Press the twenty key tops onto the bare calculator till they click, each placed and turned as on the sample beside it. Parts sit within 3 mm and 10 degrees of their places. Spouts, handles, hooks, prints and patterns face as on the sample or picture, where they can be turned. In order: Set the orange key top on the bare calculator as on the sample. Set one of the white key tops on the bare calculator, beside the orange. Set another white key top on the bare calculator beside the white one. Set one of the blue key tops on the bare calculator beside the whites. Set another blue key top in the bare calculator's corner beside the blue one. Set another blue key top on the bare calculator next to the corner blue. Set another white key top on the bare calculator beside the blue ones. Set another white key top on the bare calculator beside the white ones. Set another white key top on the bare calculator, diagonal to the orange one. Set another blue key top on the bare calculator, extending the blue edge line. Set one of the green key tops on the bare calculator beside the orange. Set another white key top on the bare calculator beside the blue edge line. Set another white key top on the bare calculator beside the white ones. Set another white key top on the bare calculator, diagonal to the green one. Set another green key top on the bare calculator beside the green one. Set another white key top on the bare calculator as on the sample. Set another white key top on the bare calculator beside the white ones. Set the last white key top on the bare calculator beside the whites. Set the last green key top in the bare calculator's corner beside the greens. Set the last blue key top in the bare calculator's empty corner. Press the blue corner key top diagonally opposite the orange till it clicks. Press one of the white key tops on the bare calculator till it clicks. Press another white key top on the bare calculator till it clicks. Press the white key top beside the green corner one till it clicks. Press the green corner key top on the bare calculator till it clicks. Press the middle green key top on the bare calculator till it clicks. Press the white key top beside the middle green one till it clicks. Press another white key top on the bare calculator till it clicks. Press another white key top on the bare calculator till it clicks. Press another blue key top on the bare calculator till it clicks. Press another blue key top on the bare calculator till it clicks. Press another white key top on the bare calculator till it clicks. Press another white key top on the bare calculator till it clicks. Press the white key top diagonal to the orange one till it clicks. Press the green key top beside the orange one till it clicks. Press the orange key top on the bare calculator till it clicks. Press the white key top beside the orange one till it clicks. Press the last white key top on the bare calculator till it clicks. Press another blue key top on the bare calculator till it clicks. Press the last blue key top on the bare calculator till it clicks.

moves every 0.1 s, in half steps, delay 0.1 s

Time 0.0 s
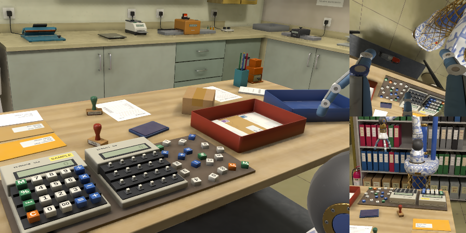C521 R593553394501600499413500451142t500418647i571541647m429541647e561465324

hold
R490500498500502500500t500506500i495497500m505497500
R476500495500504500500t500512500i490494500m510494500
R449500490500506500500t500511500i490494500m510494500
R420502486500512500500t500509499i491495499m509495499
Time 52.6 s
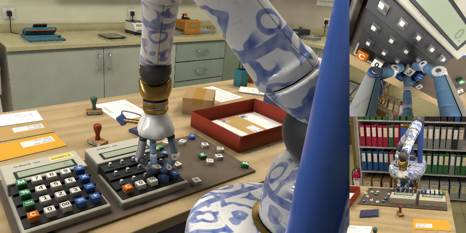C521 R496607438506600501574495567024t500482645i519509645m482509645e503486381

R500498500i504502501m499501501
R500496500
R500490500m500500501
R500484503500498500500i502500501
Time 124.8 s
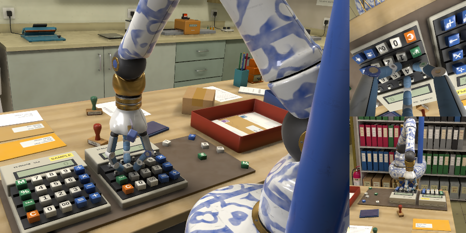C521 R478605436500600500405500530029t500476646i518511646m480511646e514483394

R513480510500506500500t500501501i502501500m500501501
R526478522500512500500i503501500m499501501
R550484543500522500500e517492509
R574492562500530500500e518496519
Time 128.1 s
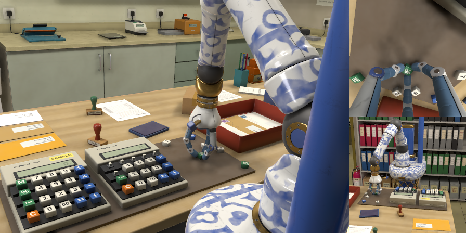C521 R527615475500600500450500586019t500483646i516509646m484509646e526492420

R437436449500546500500
R419448436500560500500
R407466426497570500500
R403484422497572500500
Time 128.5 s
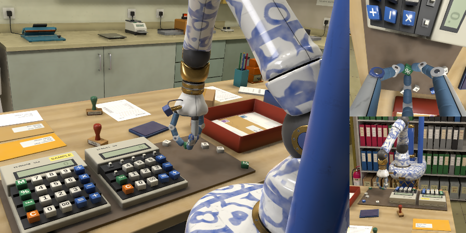C521 R514603465500600501481499598019t500483646i516509646m484509646e519484405

R401496420499572499500
R401500420497574500500
R404500423499574501500e452514427
R411500427499568501500
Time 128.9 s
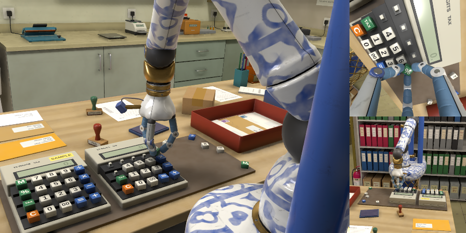C521 R494601450501600500529500596019t500483646i516509646m484509646e509484389

R419500433500560500500
R439500451500546500500
R458500468499530501500
R479506484499516501500i489497495m510496495
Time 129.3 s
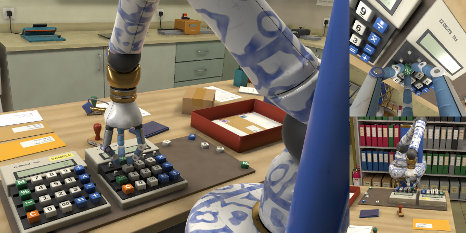C521 R474600434500600501573499568019t500483646i516509646m484509646e501488375

R493510496499506501500
hold
hold
hold
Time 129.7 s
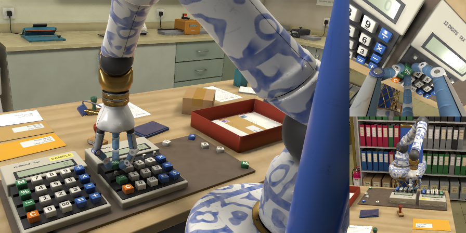C521 R471602432500600500578500563019t500484646i516509646m484509646e499489374

R501508499500504500500
R501514499500506500500
R501514499
R500512500t500504498i492497496m509497496
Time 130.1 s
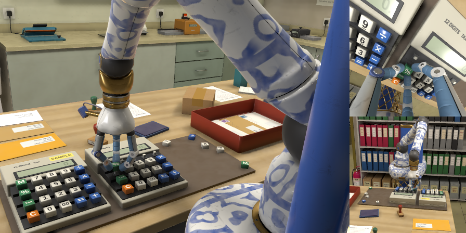C521 R471603432500600500579500561019t500484646i516509646m484509646e499490375

R501510501t500501499i497499499m503499499
R501506501t500499500i501500500m499500500
R500504500
hold
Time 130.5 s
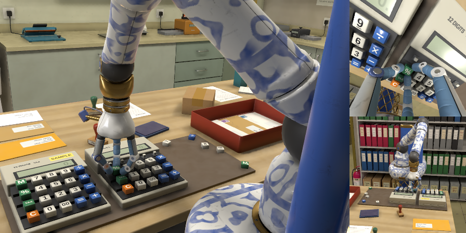C521 R472606432500600500579500561021t500482646i517510646m483509646e498491375

hold
R500500500t500497500i502502500m497501500
R500498500t500496500i503503500m496502500
Rm495502501
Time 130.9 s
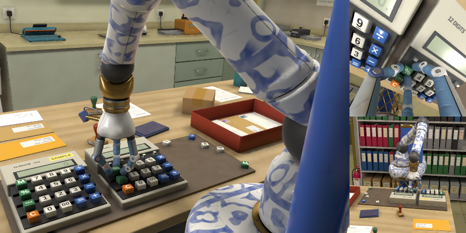C521 R471606432500600500579500561023t500482646i517510646m483510646e498491375

R500498500t500499500i501501500m496501501
R500498500i499499500m496501501
R500496500i499499500
R500492500
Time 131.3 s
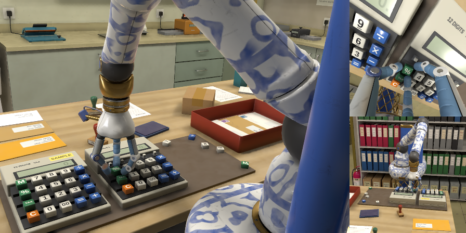C521 R471605432500600500579500561029t500478646i520512646m480511646e498491375

R503488500
R513484510t500499500i501500500m501500500
R526482522t500498500
R551482542
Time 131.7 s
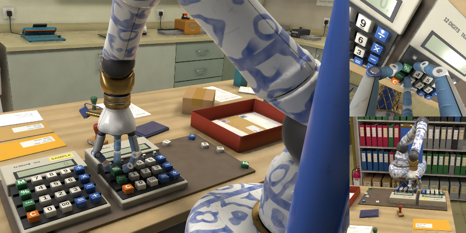C521 R472603433500600500579500561030t500478646i519511646m478512646e499489375

R574486559
R589494573e519494548
R596498577e517500553
R597500578i501500500
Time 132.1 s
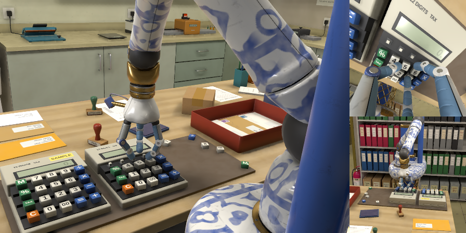C521 R488600445499600499580501561031t500477646i520512646m479512646e504487383

R599498580
R599500580501500499500
R597502581
R597508581
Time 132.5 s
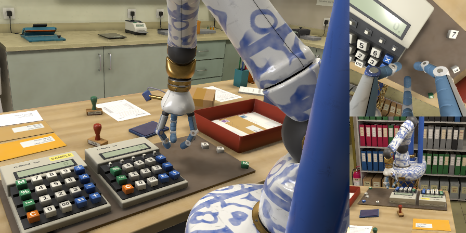C521 R510600461500600499580501561031t500477646i521512646m479512646e510487398

R597516578
R596524577
R588532571503500500500e527540574
R571534557
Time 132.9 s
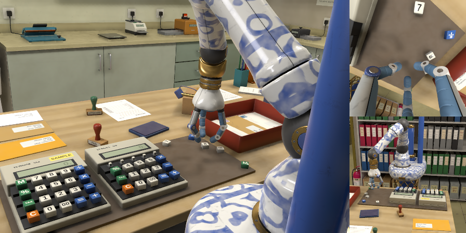C521 R532604479500600499579501561031t500477646i521512646m479512646e517493415

R549530539
R524522519
R507512507
R500506500
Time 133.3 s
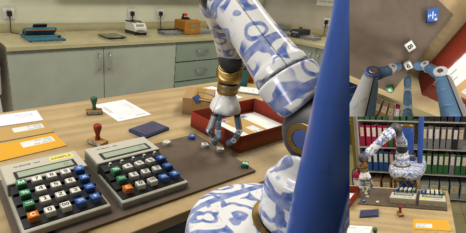C521 R543610488500600499580501561031t500477646i521512646m479512646e521500425

hold
hold
hold
R500508500
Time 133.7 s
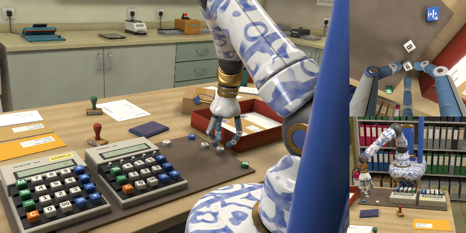C521 R543611488500600500579500561031t500477646i521512646m479512646e521500426

R501516499500498500500
R501518499
R500516500t500501500i498499500m502499500
R500512500t500504500i496498500m504498500
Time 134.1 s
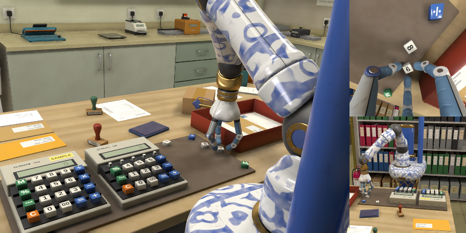C521 R543614487500600500579500561031t500477646i521512646m479512646e521502427

R500508500
Rt500504500i496498500m504498500
Rt500504500i496498500m504498500
Rt500501500i498499499m502499499
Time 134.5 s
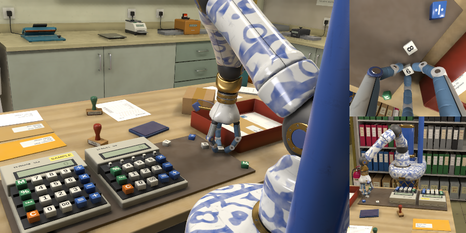C521 R543616488500600500579500561023t500481646i517509646m483510647e521503428

Rt500503498i495497497m506496497
R499500499500498500500t500507496i491495495m510494494
R489494491500488500500t500505498i495497498m507496497
R475484483501474499500i496498498m506496497
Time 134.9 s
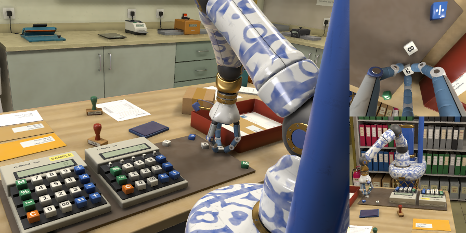C521 R543616487500600500578500563020t500482646i515508645m484510646e521503427

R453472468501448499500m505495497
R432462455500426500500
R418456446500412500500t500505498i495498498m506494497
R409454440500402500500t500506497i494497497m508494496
